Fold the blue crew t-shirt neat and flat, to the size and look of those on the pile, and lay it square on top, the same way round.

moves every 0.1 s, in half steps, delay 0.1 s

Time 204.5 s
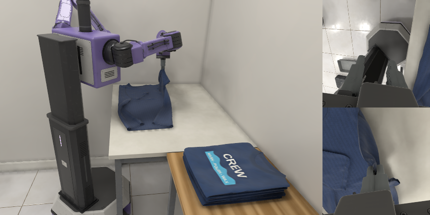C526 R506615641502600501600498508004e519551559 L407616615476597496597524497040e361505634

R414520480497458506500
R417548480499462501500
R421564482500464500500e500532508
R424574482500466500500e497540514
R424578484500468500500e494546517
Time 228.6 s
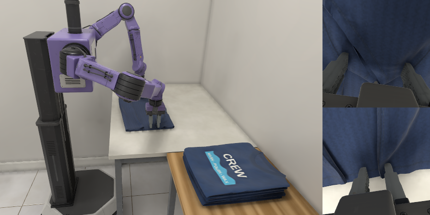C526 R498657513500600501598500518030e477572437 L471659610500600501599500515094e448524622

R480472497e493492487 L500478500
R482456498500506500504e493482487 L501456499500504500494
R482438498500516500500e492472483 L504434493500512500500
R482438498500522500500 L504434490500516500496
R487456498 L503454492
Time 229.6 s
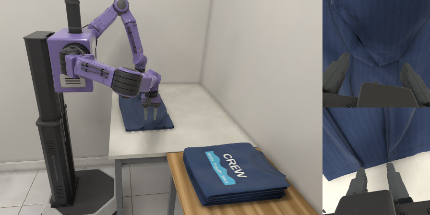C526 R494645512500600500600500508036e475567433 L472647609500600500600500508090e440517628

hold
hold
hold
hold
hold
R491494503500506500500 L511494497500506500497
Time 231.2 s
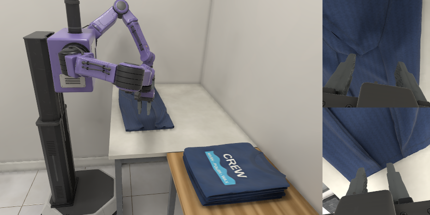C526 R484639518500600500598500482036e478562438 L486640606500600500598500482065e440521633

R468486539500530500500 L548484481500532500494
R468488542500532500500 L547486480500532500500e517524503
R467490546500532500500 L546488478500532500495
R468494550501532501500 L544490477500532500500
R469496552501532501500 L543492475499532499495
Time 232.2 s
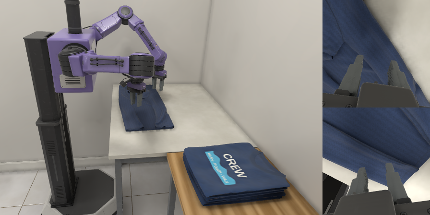C526 R472637537500600500581500441033e486558459 L503637597500600500581500441041e448530631

R482506551500524500500 L523504475500524500496
R485506548500520500500 L520506475500522500500
R486506546500520500500 L516506476500520500497
R488506545501518501500e503504547 L515506478499518499500
R489506541503518500500e502506540 L513506479499518499500
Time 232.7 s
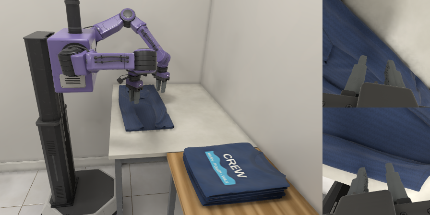C526 R469638548500600499570499429033e487557471 L508638592500600500570500429034e451533628

R492504530e501508530 L509504486
L506502492
R499502504500502500500
hold
hold
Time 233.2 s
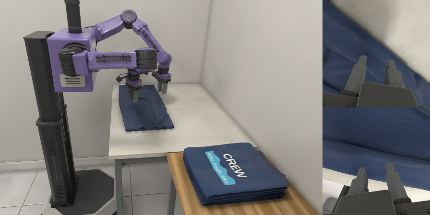C526 R468639552500600500565500424033e488558475 L509638589500600500565500424034e453534627

hold
B500500497
B500500487
B500500471
L501500496 B500500455
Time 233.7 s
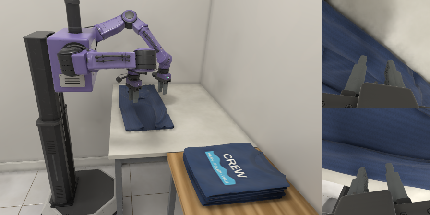C526 R468639550500600500562500422033e486558472 L511639586500600499563499422034e456534625

R501498496 B500500442
L500500494501502501500 B500500433
B500500426
R499500499 L499500499 B500500423
B500500423
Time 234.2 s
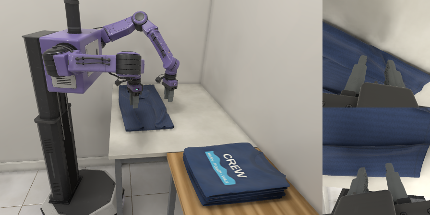C526 R470638530500600500542500409033e468558450 L520639554499600500542500409034e476535606

B500500426
B500500432
B500500442
B500500455
L500500503499500499500 B500500469
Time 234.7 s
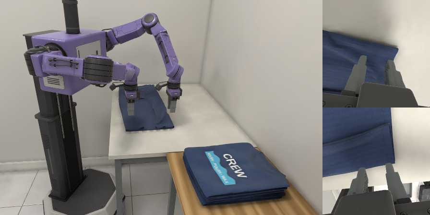C526 R467639511500600500521500402033e448558434 L522639523499600500521501402034e490535584

B500500484
R501500504 L500500506
hold
hold
L500498500
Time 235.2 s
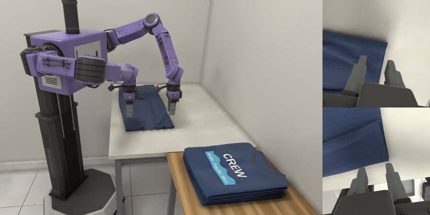C526 R467639509500600500518500402033e445558432 L521639521500600500518500402034e491534581

hold
hold
hold
R496534496500496500503 L506534503500496500503
R493566490500494500500e500542494 L510568504500492500500
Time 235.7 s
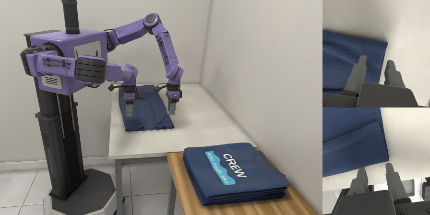C526 R467639509500600500519500402036e445558432 L522639520500600500518500402034e491535581

R492590489500494500500e501558499 L510592504e512534483
R496588490e501558501 L508588500e516552476
R499572496 L504572499e513548482
R499554499 L500554500
R499534501 L500534500
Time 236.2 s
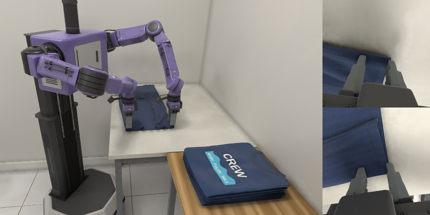C526 R466656508500600500521500402036e446569433 L523656521500600500521500402037e495545577

R499524501500500500495 L499524501500500500494
R499514501 L499514501
R499508504500500500490 L500508503500500500491
R500504506500500500490 L500504506
R498504507500500500496 L498504507500500500497
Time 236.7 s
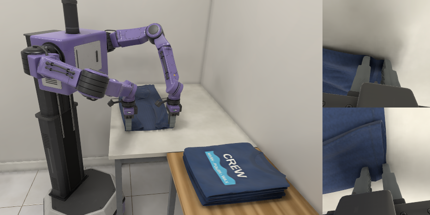C526 R466659508500600500521500402022e446570434 L523659521500600500521500402022e495547576

R498504507 L497502508
R498504507500500500493 L497502508500500500492
R498502507 L498502510
R500502506500500500496 L500504508500500500496
R498502507 L500504508
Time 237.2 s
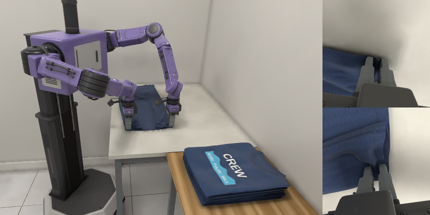C526 R465659509500600500521500402009e447570435 L522659523500600499521499402009e495546577

R500504506500500500497 L498504507500500500497
R498502507 L498502507
R500504506 L498504507
R498502507 L500504508
L500504508
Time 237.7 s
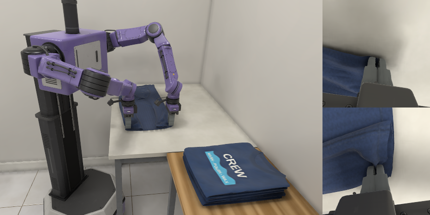C526 R465659511500600500521500402003e447570436 L522659524500600499521499402005e495545578

R500502506 L500502508503500500490
R500502503501500501495
hold
L501504501500500500500
R500502500500500500500
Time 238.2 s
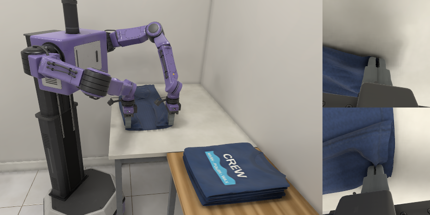C526 R465659511500600500521500402002e447570436 L522659524500600500521500402004e495545578

hold
hold
hold
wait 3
R501502499500500500510
R503502494500500500516
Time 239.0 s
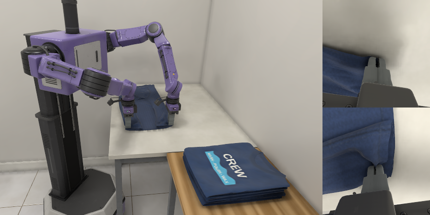C526 R465659511500600500521500402009e447570436 L522659524500600499522499402004e495545578

R503502492
R503502489500500500507e493506487
R503502489
R503502489500500500506
R503502489
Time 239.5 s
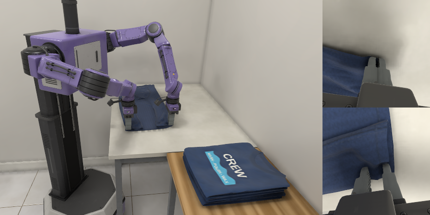C526 R465659509500600500521500402029e446571434 L522659524500600499522499402004e495545578

R504502490499500501507
R502502490
R503500492499500501504
R502492493500500500500
R501482499500500500507
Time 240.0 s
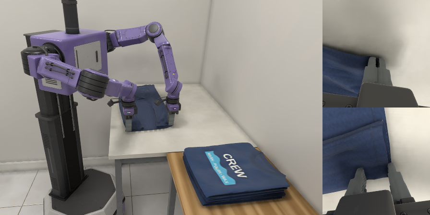C526 R466658508500600500522500402040e446570433 L522659524500600499522499402004e495545578

R498482507
R498490516
R498504516
R500512511
R500518503
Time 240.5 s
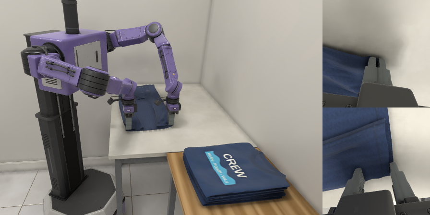C526 R465657510500600500521500402046e447569435 L522659524500600499522499402004e495545578

R500516500e499518501
R500512500
hold
hold
hold
